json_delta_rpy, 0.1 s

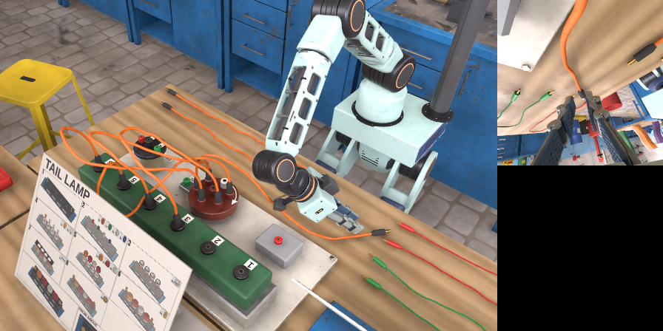R 429 163 66, -55 43 -71, -63 -78 1, 21. Base. Camera 1143 438 905, -57 -47 -68, -65 76 2

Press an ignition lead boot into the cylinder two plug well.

{}
